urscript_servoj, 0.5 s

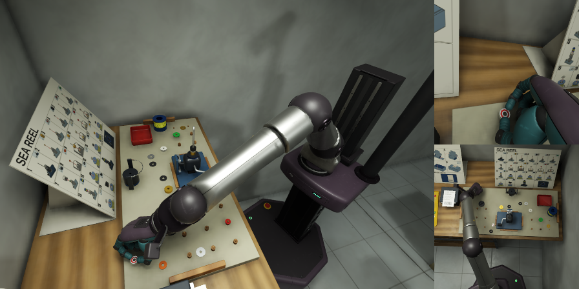R joints -4 50 -7 62 -27 37 76, 778 -53 888, 21 15 -97, 59 -81 0, 5, tips 18 32 107, 18 60 108, 7 44 68, -10 41 60, -21 40 55. Torso joints 576. Base. Camera 809 232 1484, -52 -57 -64, -79 61 9
servoj([-0.0626, 0.8754, -0.1300, 1.0825, -0.4634, 0.6515, 1.3291])
rq_move(243)
set_thumb([0.018, 0.032, 0.107])
set_index([0.018, 0.060, 0.108])
set_middle([0.007, 0.044, 0.068])
set_ring([-0.010, 0.041, 0.060])
set_little([-0.021, 0.040, 0.055])
set_torso([0.576])
set_base([0.000, 0.000, 0.0000])

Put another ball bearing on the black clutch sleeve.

servoj([0.1278, 0.5495, -0.0042, 1.3731, -0.4096, 0.5971, 1.0515])
rq_move(251)
set_thumb([0.018, 0.033, 0.106])
set_index([0.019, 0.056, 0.107])
set_middle([0.007, 0.044, 0.067])
